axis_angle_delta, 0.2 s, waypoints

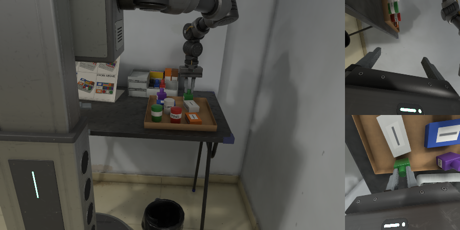R 535 -439 798, 0 0 -100, -13 99 0, 20. L 81 -57 826, 30 -95 -9, -30 -18 94, 110. Base. Camera -674 -302 1193, 91 -5 -41, -2 -100 6

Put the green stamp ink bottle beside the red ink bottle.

right position: 0.1 0.4 4.6; rotation: -0.34 0.09 0.93 0.5; gripper: 1.8
left position: 0.0 0.0 -0.1; rotation: -0.81 0.05 -0.58 0.3
base: 0.0 0.0 0.0
